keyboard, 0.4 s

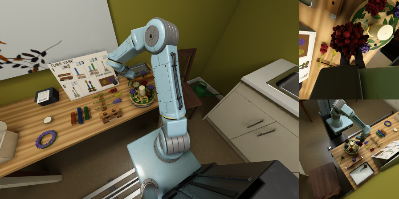R -158 514 566, 21 94 27, 90 -8 -42, 11. Base. Camera 695, 0 81 59, 100 0 0

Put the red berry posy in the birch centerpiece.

> d46 r9 s66 i20 l10 x10
